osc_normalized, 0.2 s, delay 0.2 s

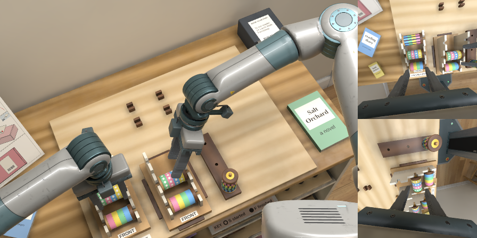R 475 54 151, -11 37 -92, -94 27 22, 51. L 448 237 179, 0 0 -100, 0 -100 0, 54. Base. Camera -10 209 1279, 47 -17 -87, -42 -90 -5

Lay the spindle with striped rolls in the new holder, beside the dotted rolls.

[0.017, -0.181, 0.010, -0.229, 0.269, -0.273, 0.12, 0.000, 0.000, 0.000, 0.000, 0.000, 0.000, 0.16, 0.000, 0.000, 0.000]
